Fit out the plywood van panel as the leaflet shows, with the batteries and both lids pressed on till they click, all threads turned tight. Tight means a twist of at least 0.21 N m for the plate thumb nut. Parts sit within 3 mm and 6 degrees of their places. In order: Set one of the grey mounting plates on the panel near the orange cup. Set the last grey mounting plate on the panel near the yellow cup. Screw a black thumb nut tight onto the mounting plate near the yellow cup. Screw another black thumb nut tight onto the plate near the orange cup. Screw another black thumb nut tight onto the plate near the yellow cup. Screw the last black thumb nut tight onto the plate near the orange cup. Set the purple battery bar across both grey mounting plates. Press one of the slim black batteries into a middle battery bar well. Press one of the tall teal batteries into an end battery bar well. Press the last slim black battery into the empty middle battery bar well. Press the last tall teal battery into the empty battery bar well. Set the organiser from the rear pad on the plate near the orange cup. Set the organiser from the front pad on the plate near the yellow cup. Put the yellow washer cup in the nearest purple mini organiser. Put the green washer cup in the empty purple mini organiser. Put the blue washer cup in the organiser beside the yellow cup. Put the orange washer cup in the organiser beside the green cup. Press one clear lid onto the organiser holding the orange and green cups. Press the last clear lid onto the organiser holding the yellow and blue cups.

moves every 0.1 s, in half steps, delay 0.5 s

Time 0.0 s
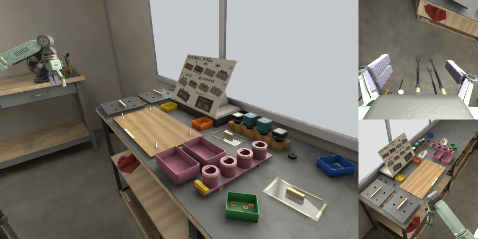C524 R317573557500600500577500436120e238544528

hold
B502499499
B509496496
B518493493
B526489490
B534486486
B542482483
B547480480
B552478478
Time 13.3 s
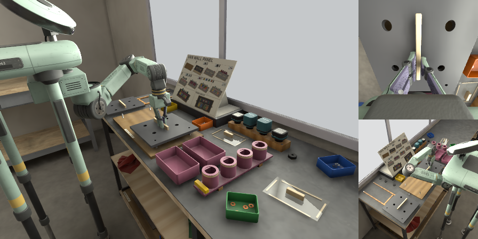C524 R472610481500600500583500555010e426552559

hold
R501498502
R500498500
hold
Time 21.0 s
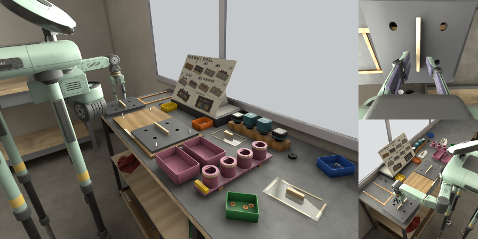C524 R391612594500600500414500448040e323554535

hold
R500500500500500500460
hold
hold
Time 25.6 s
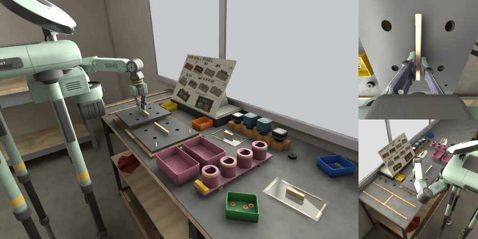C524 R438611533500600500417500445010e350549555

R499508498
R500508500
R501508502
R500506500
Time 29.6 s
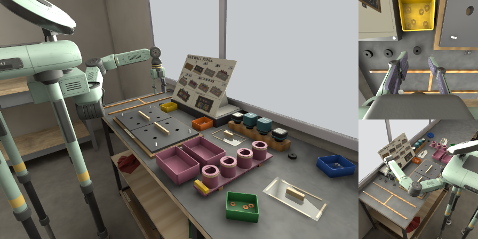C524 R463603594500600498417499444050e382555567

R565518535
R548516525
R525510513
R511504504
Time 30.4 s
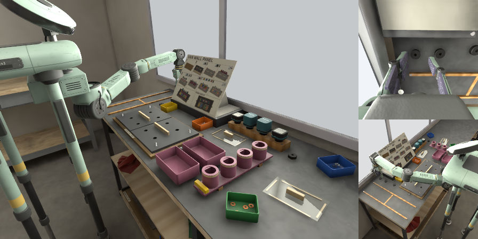C524 R496612617500600499417499444050e426564563

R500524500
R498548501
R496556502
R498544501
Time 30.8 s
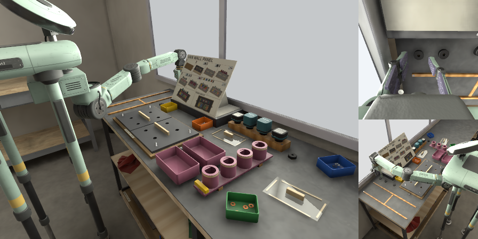C524 R496612618500600500416500445050e425564563

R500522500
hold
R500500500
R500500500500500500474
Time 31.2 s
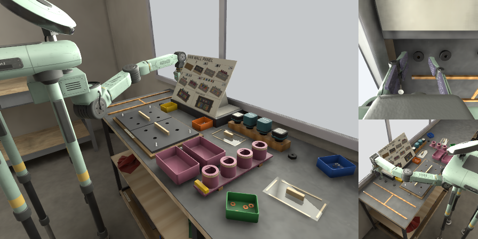C524 R496619618500600500416500445050e423567565

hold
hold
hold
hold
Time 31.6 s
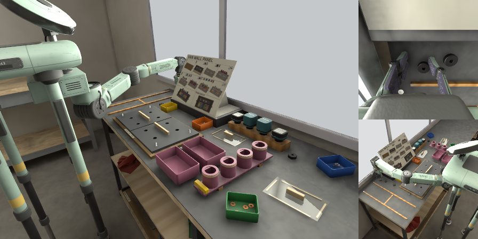C524 R496623618500600500416500445050e423569565

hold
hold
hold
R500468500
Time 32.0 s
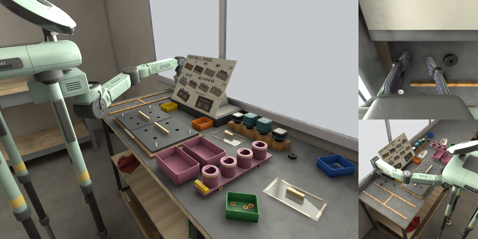C524 R496623618500600500416500445033e423569565

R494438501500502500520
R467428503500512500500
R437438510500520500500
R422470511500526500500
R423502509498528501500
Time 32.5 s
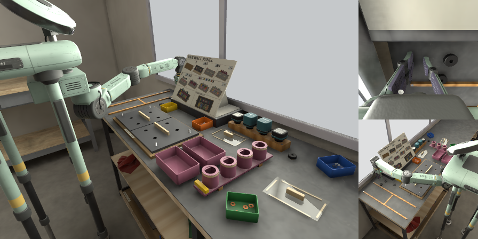C524 R496622618500600500416500445024e423568565

R438520507498522501500
R457520505500514500500
R479512502500508500500
hold
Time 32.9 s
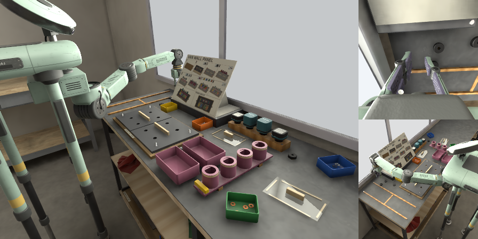C524 R485608619500600501410501457044e412561567

R500502500
hold
hold
hold
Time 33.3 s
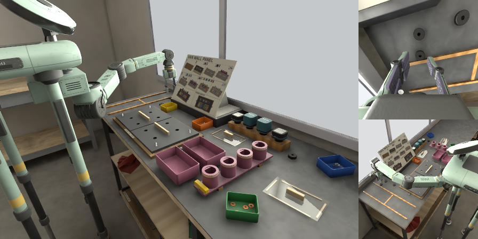C524 R475611620500600501405501468044e400562569

R500524500
R501548502
R501554502
R500542500
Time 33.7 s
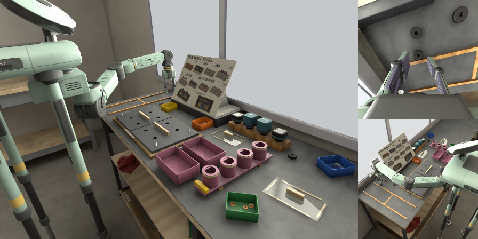C524 R474612620500600500405500468044e400562569

R499524498
R500508500
hold
R500500500500500500480
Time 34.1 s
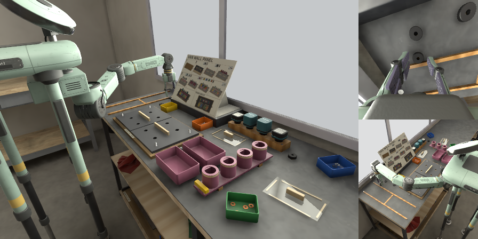C524 R475620620500600500405500468044e400566570

hold
hold
hold
hold
hold
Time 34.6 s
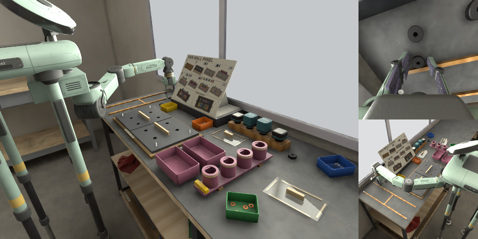C524 R475623620500600500405500468044e399567571

hold
R500498500500500500493
R500500500500500500504
R500500500
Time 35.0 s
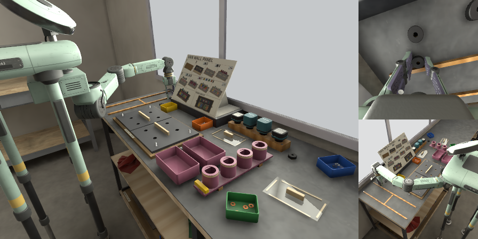C524 R475623620500600500405500468029e399567571

hold
hold
hold
hold
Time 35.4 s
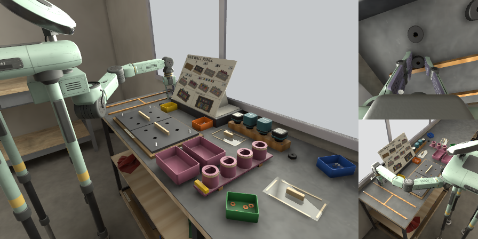C524 R475623620500600500405500468028e399567571

R500470500
R497440499
R490420481500494500500
R479418461500486500500
R464436435498476501500e436462493
R450460413498468501500e417472494
R442478401498464501500
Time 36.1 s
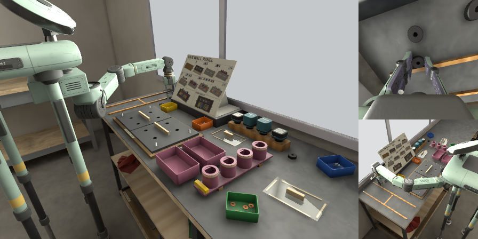C524 R475619620500600500405501468028e399564570

R442486401496464502500
R443490396496462502500
R443492396496462502500
R443498398496464500500e428494479
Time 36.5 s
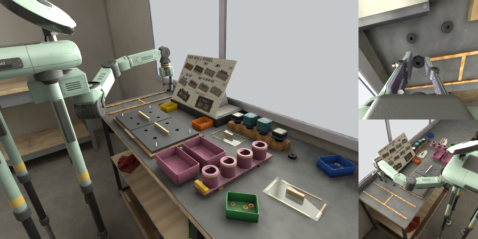C524 R469603609501600501410501456028e386555568

R446508404497466499500e433516485
R455524421498472501500e447518488
R468536440496478502500
R479542461496486502500
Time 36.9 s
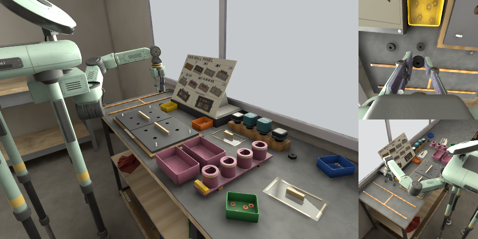C524 R457600587500600501426501433028e368549563

R490540481498492501500
R497524493
hold
R500500500
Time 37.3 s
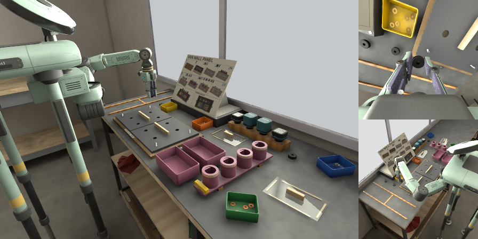C524 R446603568500600501443501418028e356551559

hold
hold
R500504500
R500508500
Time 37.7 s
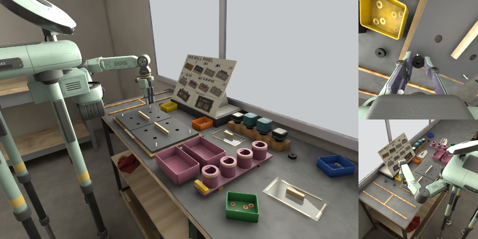C524 R444610564500600500448500415028e354552559

R500510500
R500510500
R500510500
R500510500
R500510500
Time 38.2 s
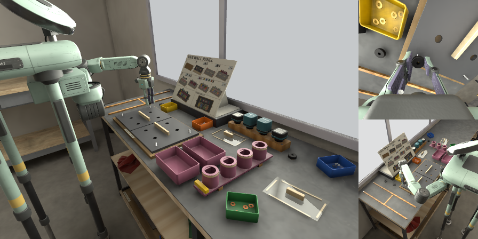C524 R444610564500600500448500415028e354553559

R500508500
R500508500
R500510500
hold
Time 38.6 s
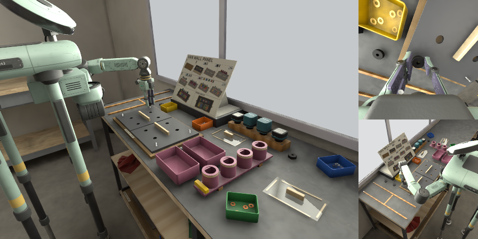C524 R444613564500600500448500415028e354554560

hold
hold
R500500500500550500500
R500500500500600500500
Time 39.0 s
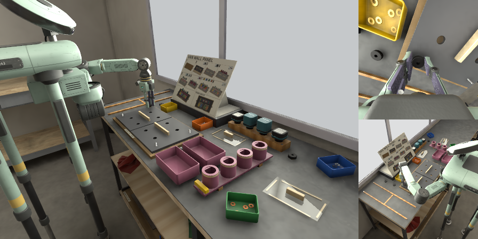C524 R444615564500600500448500415028e354554560

R501500502499618498500e500548515
R501500502499616498500
R501500502500616500500
R502500504502620499500
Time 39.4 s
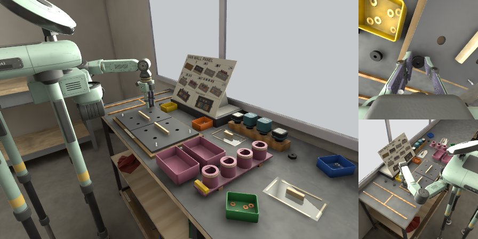C524 R444615564500600500436500423028e354556560

R503500503499618498500e505522507
R503500503500618500500e501502502
R505500502501618497500
R505500502501618497500e503504501
